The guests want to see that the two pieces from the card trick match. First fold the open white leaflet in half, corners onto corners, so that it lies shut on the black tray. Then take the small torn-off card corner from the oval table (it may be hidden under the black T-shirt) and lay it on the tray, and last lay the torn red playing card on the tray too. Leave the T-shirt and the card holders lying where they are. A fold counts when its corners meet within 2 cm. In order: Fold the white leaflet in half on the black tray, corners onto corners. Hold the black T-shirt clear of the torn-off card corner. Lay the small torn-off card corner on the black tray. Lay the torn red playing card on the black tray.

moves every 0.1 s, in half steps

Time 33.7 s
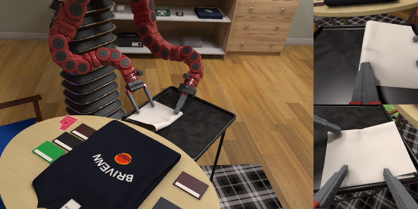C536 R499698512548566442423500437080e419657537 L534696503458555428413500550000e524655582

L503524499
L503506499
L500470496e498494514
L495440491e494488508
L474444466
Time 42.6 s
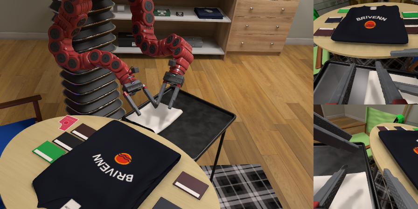C536 R501674476557547432423500436080e416654534 L516665474468560427408500540044e510642559

R505456406507500508500e591504517 L489456486498486499500
R504466427506500505500e597504528 L493466490498490499500
R507472440505500504500e578496507 L493474492500492500500
R505476445506500505500e553488476 L494476493500492500500
R504474438507500508500e536480439 L491472491500492500500
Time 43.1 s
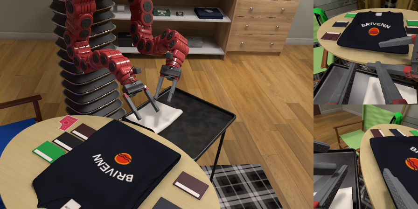C536 R503667460554553435423500436080e433654533 L514657473475559423405500532043e505640558

R500462423513500510500e532466400 L486464492500488500500
R496452411519502515500e532444361 L485460493501488503500
R487444417527500523500e530422340 L491470491
R477444430533498530500e528404337 L496484494500496500500
R469446442534496533500e522392343
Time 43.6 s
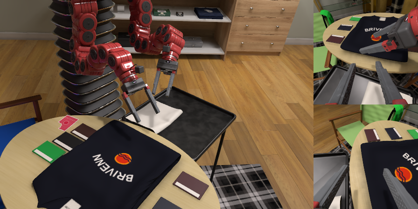C536 R502657445548567444424500436080e439643506 L512650472480559422403500525044e502637556

R469450453533496530500e501382351
R475464469523498521500e490408395
hold
hold
R499500497
